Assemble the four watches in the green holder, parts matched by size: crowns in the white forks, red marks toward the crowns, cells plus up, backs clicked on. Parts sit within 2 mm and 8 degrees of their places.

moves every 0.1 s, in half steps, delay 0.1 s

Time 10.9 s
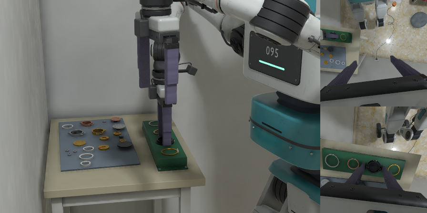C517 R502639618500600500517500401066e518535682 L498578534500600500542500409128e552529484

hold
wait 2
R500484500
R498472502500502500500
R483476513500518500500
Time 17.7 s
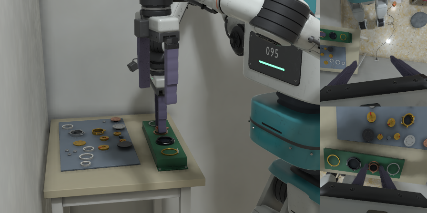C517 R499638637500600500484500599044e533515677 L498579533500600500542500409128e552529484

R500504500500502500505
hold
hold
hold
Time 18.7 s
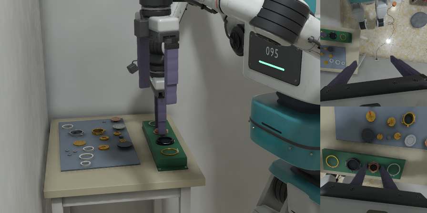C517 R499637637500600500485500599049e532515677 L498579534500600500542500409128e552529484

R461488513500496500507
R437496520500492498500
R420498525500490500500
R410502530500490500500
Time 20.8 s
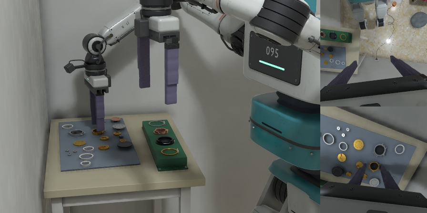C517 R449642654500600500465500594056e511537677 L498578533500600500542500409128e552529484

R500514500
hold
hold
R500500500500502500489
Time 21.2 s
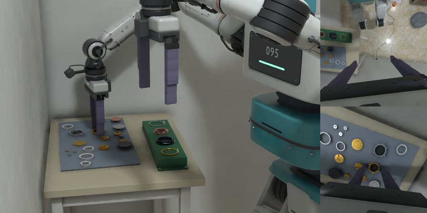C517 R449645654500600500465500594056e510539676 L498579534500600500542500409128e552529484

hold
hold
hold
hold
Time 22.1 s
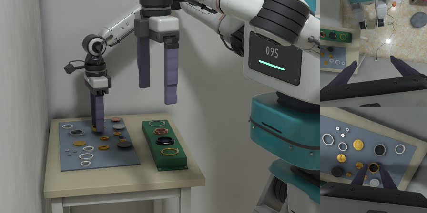C517 R450641653500600500466500594048e511538677 L498579534500600500542500409128e552529484

R547466453502504500500
R562472438500506498500
R571480431500508498500
R575488427498508498500
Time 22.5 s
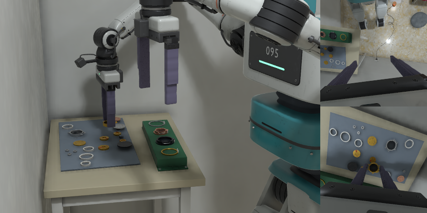C517 R461634642499600501470499595048e516530677 L498579533500600500542500409128e552529484

R579494423498508500500
R579498423498508500500
R577500423498506498500
R577502421498506498500
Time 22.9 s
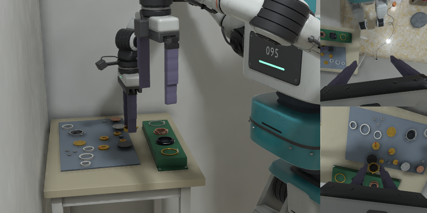C517 R479633625499600500475499597048e518521672 L498579533500600500542500409128e552529484

R577502421498508498500e482488469
R577500423498508498500e475512484
R571500429498506500500e469522486
R562500436498506500500e469518478
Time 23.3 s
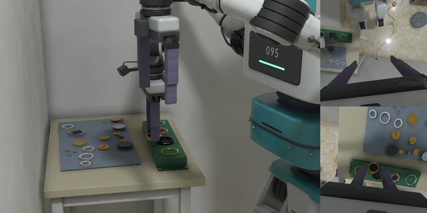C517 R496633608500600501481499598048e514518664 L498578534500600500542500409128e552528484

R548500449498506498500e472514476
R534500464e477514482
R519500481498502500500e488512493
hold
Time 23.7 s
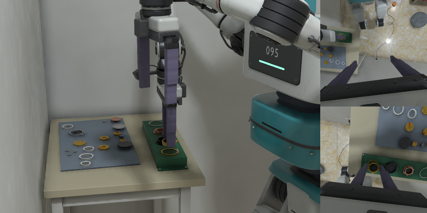C517 R506633598500600500484500599048e508520659 L498579533500600500542500409128e552528484

hold
hold
hold
hold
R498520500e486518497
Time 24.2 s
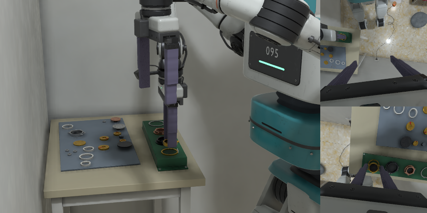C517 R506633598500600500484500599048e508521659 L498579533500600500542500409128e552529484

R498536498e474534496
R500528498500502500500e480526497
R500512500500502500510
R500504500500500500505
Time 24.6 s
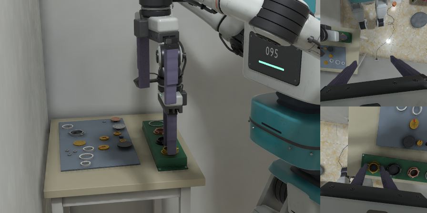C517 R506638598500600500485500599048e504526658 L498579533500600500542500409128e552529484

hold
hold
hold
hold
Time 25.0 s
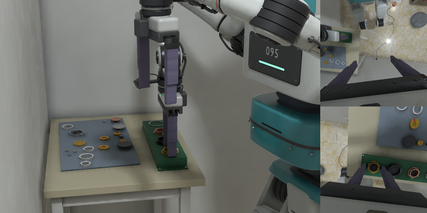C517 R506639598500600500485500599054e504526658 L498579533500600500542500409128e552529484

hold
hold
R500484500
R498472502
R485476513500492500500
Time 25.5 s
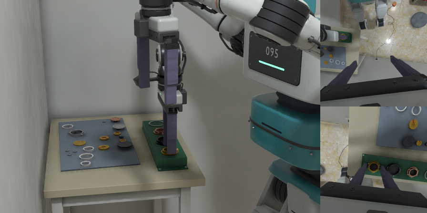C517 R506636598500600500485500599053e504526659 L498579533500600500542500409128e552529484

R466488526500484500507
R445494540500478500500
R431496549500472500500
R420500557500466500500
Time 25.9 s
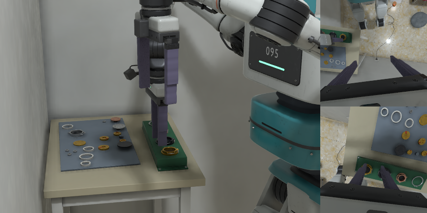C517 R496633605500600499471501596053e509528668 L498579533500600500542500409128e552529484

R414502562502464500500
R413504564502464500500
R412506562502462502500
R412510562500462502500
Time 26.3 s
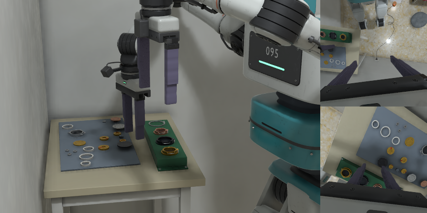C517 R478634618501600499447501585060e513536677 L498579533500600500542500409128e552529484

R412512564502462502500
R412512564502462502500
R412510562500462502500
R412510562500462502500
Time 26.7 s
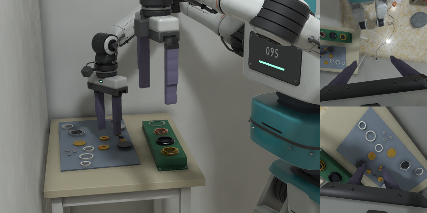C517 R458636632501600499425501566060e511541678 L498579533500600500542500409128e552529484

R412510560502462502500
R420510557502466502500
R429508549500470502500
R443506538500476502500
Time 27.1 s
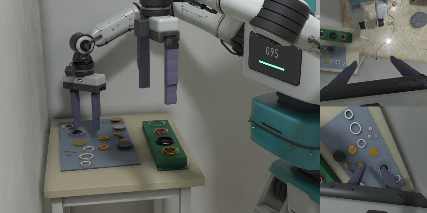C517 R440639646501600500410501544060e505544673 L498579533500600500542500409128e552529484

R458504529502482502500
R477502514502490502500
hold
hold
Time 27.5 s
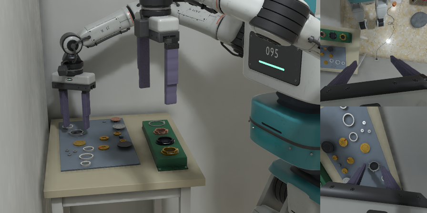C517 R432640651500600500406500533060e501546668 L498579533500600500542500409128e552529484

hold
hold
R500518502e495498492
R500534502e491502487
R498528500e495504492
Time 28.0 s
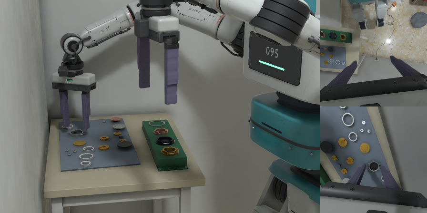C517 R432641651500600500406500534060e500546668 L498578534500600500542500409128e552529484

R498514500
hold
hold
R500500500500500500489
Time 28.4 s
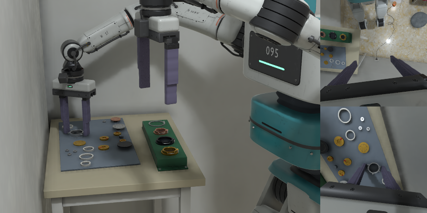C517 R432645651500600500406500534060e499547666 L498579534500600500542500409128e552529484

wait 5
R500500500500500500496
hold
hold
R500484500
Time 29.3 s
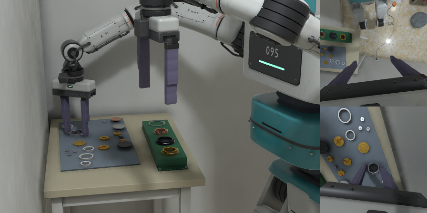C517 R432645651500600500406500534052e499547666 L498579533500600500542500409128e552529484

R504468500
R522462501500510500500
R542464505500520500500
R564466508500530498500
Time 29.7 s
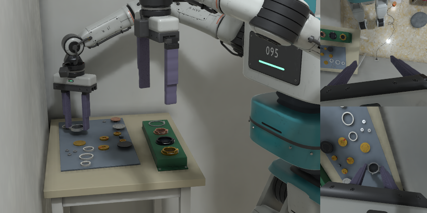C517 R434640651500600500407500536052e502544669 L498579533500600500542500409128e552529484

R580472509500538498500
R582482507500538498500e566510567
R576490507500536498500e560534562
R570496509500534498500e558544556
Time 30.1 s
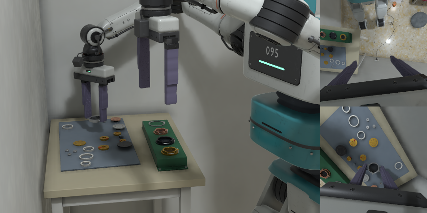C517 R450633653499600500419499559052e515542683 L498579533500600500542500409128e552529484

R562498506500530498500e547530539
R556498504500526498500e541496523
R554500506500526498500e534464508
R558500508500528498500e538446503
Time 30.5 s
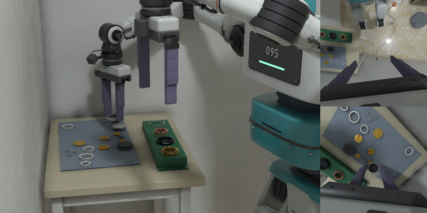C517 R463633654499600500435500576052e526548692 L498579534500600500542500409128e552529484

R578500509500536498500
R594500510500544500500
R596498510500546500500
R586500510500542498500
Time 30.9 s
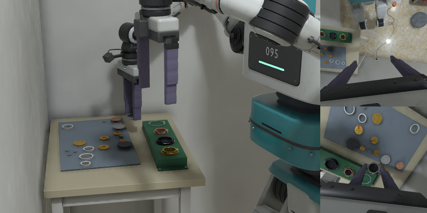C517 R480633656499600500458500591052e538532691 L498579533500600500542500409128e552529484

R566500506500532496500
R548500505500522498500
R526500504500512498500
R508500501
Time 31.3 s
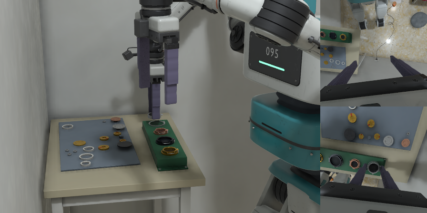C517 R495633657500600500483500599052e548522689 L498579534500600500542500409128e552529484

hold
hold
hold
R500520500
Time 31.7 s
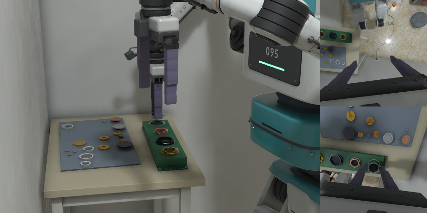C517 R496633657500600500485500599052e549521688 L498579534500600500542500409128e552529484

R498538500500502502500
R498530500
R500514500500500500510
R500504498500500500505
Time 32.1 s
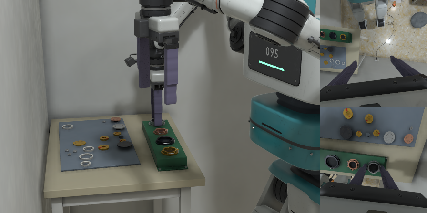C517 R496638657500600500486500599052e545523689 L498579534500600500542500409128e552529484

hold
R500500500
hold
hold
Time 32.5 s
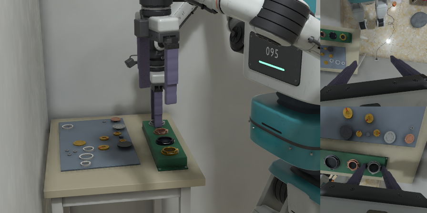C517 R496639657500600500486500599062e545524689 L498579533500600500542500409128e552529484

hold
hold
R500484500
R498468498500496500500
R485474483500480500500
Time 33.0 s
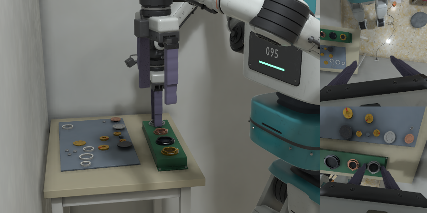C517 R496638657500600500486500599057e546523689 L498579534500600500542500409128e552529484

R468488466500460498491
R449496448500436498500
R438496438500424500500
R449498446500438500500
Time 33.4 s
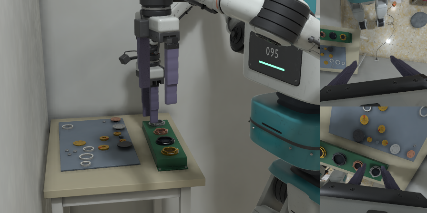C517 R489634650500600500456500590057e540529690 L498579534500600500542500409128e552529484

R464502462498456502500
R470502468498464502500
R472502470500464502500e468572506
R472502472500466500500e466558498
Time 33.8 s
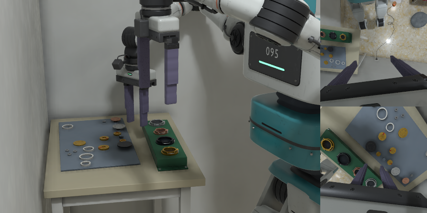C517 R480633640500600500425500566048e529543692 L498578534500600500542500409128e552529484

R470502472500466500500e461498477
R464504464500456500500e453438453
R457506453498446502500e443420430
R453508449498442502500e443432424
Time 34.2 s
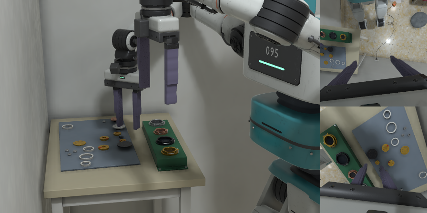C517 R473634634500600501409500541048e520544687 L498579534500600500542500409128e552529484

R444508442498432500500e439462424
R431512427498414500500
R425516421498406500500
R429516425498410502500
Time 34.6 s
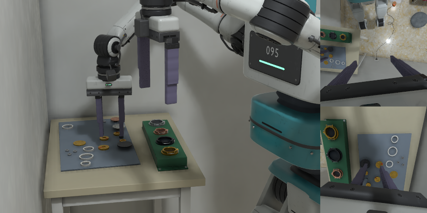C517 R461636620501600501401501487048e506534669 L498578534500600500542500409128e552528484

R440514436498424502500
R453510453498442502500
R470506472500464502500
R487502489500486502500
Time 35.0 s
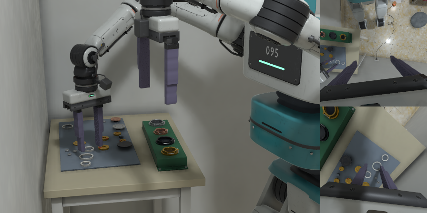C517 R448640606501600500424501435048e495538653 L498579533500600500542500409128e552528484

hold
hold
hold
hold
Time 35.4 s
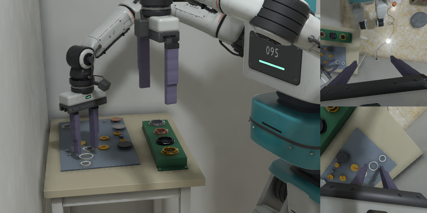C517 R446640604500600500428500430048e494539651 L498579534500600500542500409128e552528484

R500516502
R500532502
R500528502
R500514500
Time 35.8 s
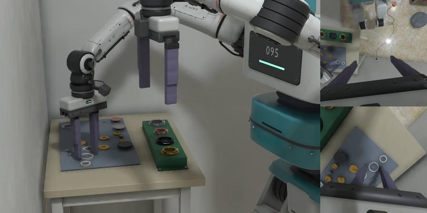C517 R446644605500600500428500430048e493540651 L498579534500600500542500409128e552528484

hold
hold
R500500500500500500490
hold
hold
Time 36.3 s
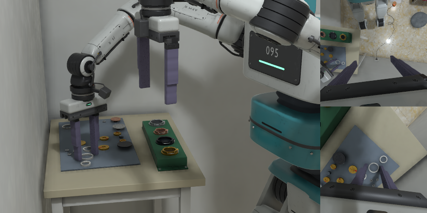C517 R446645604500600500428500430048e493541650 L498579533500600500542500409128e552528484

hold
hold
hold
R500484500
R504468502500498500500
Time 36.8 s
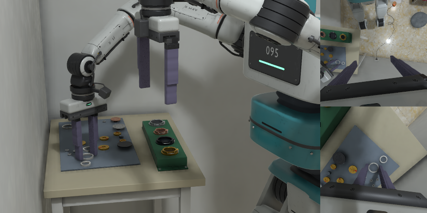C517 R446645604500600500428500430040e493541650 L498579533500600500542500409128e552528484

R522460505500490500500
R545460511500482500500
R569464517500472500500e536482559
R589468520500466500500
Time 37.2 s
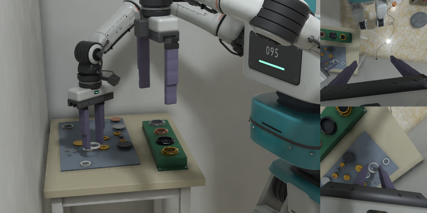C517 R453636606499600500436500423040e497536656 L498579533500600500542500409128e552528484

R601478525500460498500
R609486525500456498500
R612494528502456498500
R612498528502456498500
